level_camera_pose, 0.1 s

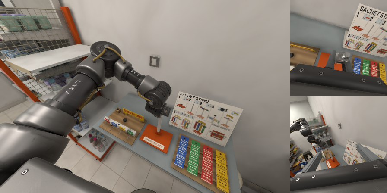R 499 292 155, -57 7 82, 82 2 57, 110. L 107 465 411, 29 77 57, 90 -1 -44, 20. Base. Head 17 40. Camera 740, 0 64 77, 100 0 0
R625573289443507582582502557110 L527616353529577557590499456020 B500500500 E500500

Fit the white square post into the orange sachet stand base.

R625573289443507582582503557110 L527616353528578556590499456000
